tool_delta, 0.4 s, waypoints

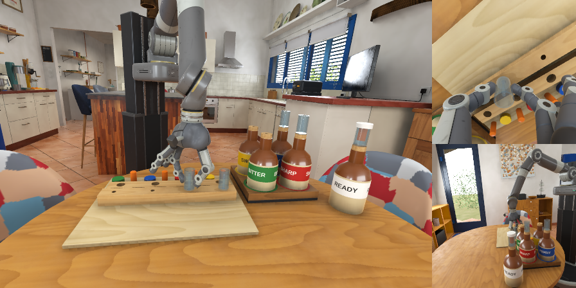R -67 267 579, -3 100 2, -89 -3 46, 28, tips 0 -28 175, 30 117 163, 0 24 178, -30 117 163. Camera 348, 1 26 97, 100 -5 0

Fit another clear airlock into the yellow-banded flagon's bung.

R490497442500499500485t500511496i500488508m500483494r500487508
